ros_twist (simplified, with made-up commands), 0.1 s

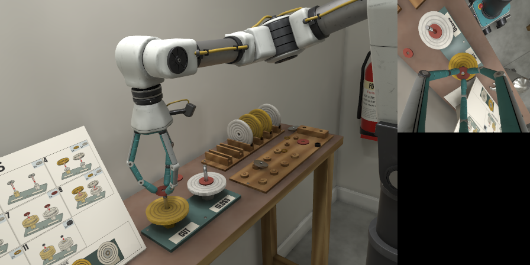R 423 226 107, 0 0 -100, -50 87 0, 24, tips 0 -19 198, 15 8 199, -16 9 198. Base. Camera -159 565 515, 72 -57 -39, -65 -75 -10

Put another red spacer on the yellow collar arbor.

twist: {linear: {x: 0.005, y: 0.001, z: -0.002}, angular: {x: 0.00, y: 0.00, z: 0.00}}
gripper: {position: 0.009}
thumb: {thumb_x: 0.000, thumb_y: 0.000, thumb_z: 0.000}
index: {index_x: 0.000, index_y: 0.000, index_z: 0.000}
middle: {middle_x: 0.000, middle_y: 0.000, middle_z: 0.000}
cmd_vel: {linear: {x: 0.000, y: 0.000}, angular: {z: 0.00}}
